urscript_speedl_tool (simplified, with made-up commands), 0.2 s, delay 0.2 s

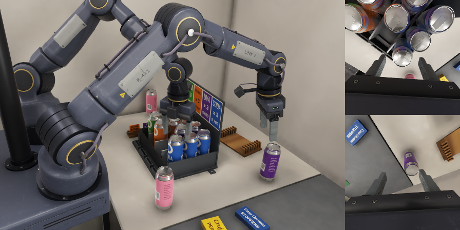R 320 434 778, 18 98 1, -4 0 100, 73. L 32 488 833, 1 100 0, 88 0 -48, 73. Base. Camera 1467, 2 45 89, 100 -4 0

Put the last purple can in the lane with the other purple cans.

right: speedl(in_tool([-0.010, 0.017, 0.017, 0.18, 0.13, 1.19]), a=5)
right: rq_move(85)
left: speedl(in_tool([0.135, -0.154, -0.048, -0.02, 0.02, 1.09]), a=5)
left: rq_move(85)
set_base([0.000, 0.000, 0.00])
